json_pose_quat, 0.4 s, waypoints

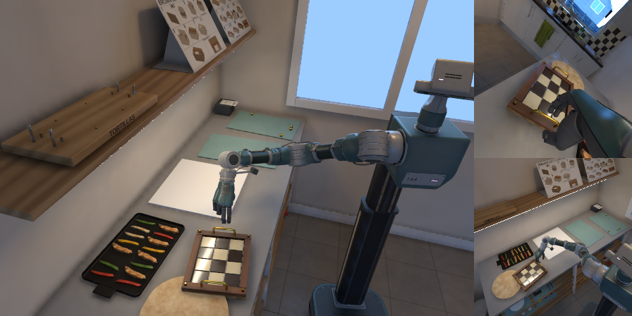R 107 -663 110, 1 0 -100, 100 -9 1, 33, tips 15 23 125, 24 70 125, 7 71 125, -10 40 66, -22 39 59. Base. Camera 1097 -594 1009, -84 -4 -53, -6 100 3
{"arm": {"position": [0.107, -0.663, 0.110], "rotation": [0.003, 0.737, 0.676, 0.005], "gripper": 0.033, "thumb": [0.015, 0.023, 0.125], "index": [0.024, 0.070, 0.125], "middle": [0.007, 0.071, 0.125], "ring": [-0.010, 0.040, 0.066], "little": [-0.022, 0.039, 0.059]}, "base": [0.000, 0.000, 0.000]}

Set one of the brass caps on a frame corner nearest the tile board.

{"arm": {"position": [0.099, -0.660, 0.122], "rotation": [0.001, 0.738, 0.675, 0.005], "thumb": [0.015, 0.022, 0.125], "little": [-0.021, 0.039, 0.059]}}
